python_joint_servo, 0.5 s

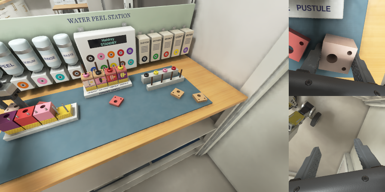R joints 128 91 -92 136 -63 115 1, 240 -330 254, 0 0 -100, 76 -65 0, 64. L joints 92 59 -115 50 107 -73 -3, 488 539 33, 0 0 -100, -14 99 0, 52. Torso joints 421. Base. Head -3 45. Camera 121 -5 446, 71 -4 -71, -6 -100 0
right.servo_j([2.236, 1.580, -1.605, 2.367, -1.097, 2.000, 0.025])
right.gripper.move(0.064)
left.servo_j([1.604, 1.023, -2.008, 0.874, 1.859, -1.273, -0.054])
left.gripper.move(0.052)
torso.move(0.421)
base.move(0.000, 0.000, 0.000)
head.move(-0.058, 0.784)

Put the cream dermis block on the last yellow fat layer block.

right.servo_j([2.235, 1.582, -1.606, 2.369, -1.100, 1.999, 0.024])
left.servo_j([1.816, 1.102, -2.000, 1.116, 1.766, -1.431, 0.383])
left.gripper.move(0.042)
